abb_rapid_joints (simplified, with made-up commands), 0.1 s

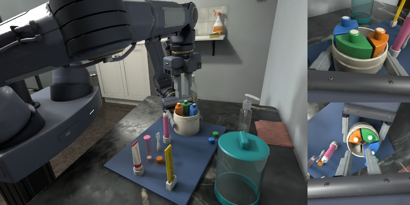R joints -4 77 65 71 104 -90 -61, 502 89 148, 0 0 -100, 76 65 1, 26. L joints 29 64 9 101 83 49 8, 513 93 42, 42 -87 -26, -90 -44 0, 89. Torso joints 418. Base. Camera 526 -465 365, -20 89 -41, 98 18 -8
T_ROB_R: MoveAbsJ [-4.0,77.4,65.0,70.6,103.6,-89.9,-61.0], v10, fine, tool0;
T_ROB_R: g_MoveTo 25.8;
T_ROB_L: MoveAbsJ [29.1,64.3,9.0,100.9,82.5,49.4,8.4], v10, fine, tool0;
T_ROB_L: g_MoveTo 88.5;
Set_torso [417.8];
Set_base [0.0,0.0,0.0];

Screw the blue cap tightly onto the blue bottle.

T_ROB_R: MoveAbsJ [-0.9,78.2,64.4,63.7,102.2,-90.3,-56.9], v400, fine, tool0;
T_ROB_L: MoveAbsJ [29.2,64.3,9.0,100.9,82.5,49.5,8.4], v10, fine, tool0;
T_ROB_L: g_MoveTo 81.0;
Set_base [-0.2,-0.2,0.0];
